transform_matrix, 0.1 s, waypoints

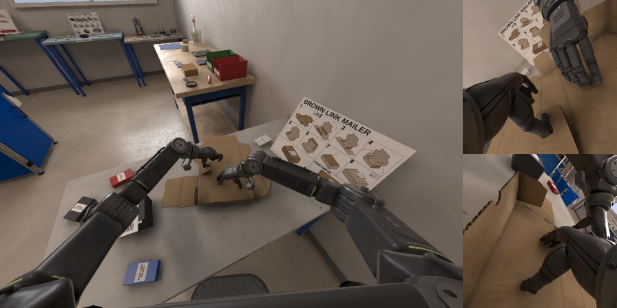R 491 -25 13, 1 2 -100, 31 95 2, 81, tips 13 -8 102, 18 90 104, 3 90 104, -10 89 102, -23 88 86. L 601 41 34, 7 -25 -97, -28 92 -26, 28, tips 13 -11 90, 13 -68 91, 5 -37 62, -8 -34 55, -18 -33 50. Base. Camera 130 -6 609, 68 -5 -74, -7 -100 0
right matrix: -0.950 0.312 0.013 0.491 0.312 0.950 0.017 -0.025 -0.008 0.020 -1.000 0.013; gripper: 0.081; thumb: 0.013 -0.008 0.102; index: 0.018 0.090 0.104; middle: 0.003 0.090 0.104; ring: -0.010 0.089 0.102; little: -0.023 0.088 0.086
left matrix: -0.956 -0.284 0.074 0.601 -0.293 0.924 -0.246 0.041 0.002 -0.257 -0.967 0.034; gripper: 0.028; thumb: 0.013 -0.011 0.090; index: 0.013 -0.068 0.091; middle: 0.005 -0.037 0.062; ring: -0.008 -0.034 0.055; little: -0.018 -0.033 0.050
base: 0.000 0.000 0.000

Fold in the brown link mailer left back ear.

right matrix: -0.953 0.303 0.002 0.491 0.303 0.953 0.000 -0.026 -0.002 0.001 -1.000 0.004; thumb: 0.013 -0.006 0.103; index: 0.017 0.090 0.104; middle: 0.003 0.092 0.106; ring: -0.010 0.090 0.102
left matrix: -0.956 -0.285 0.074 0.602 -0.295 0.923 -0.246 0.036 0.001 -0.257 -0.966 0.023; thumb: 0.014 -0.010 0.091; ring: -0.009 -0.034 0.054; little: -0.018 -0.033 0.049
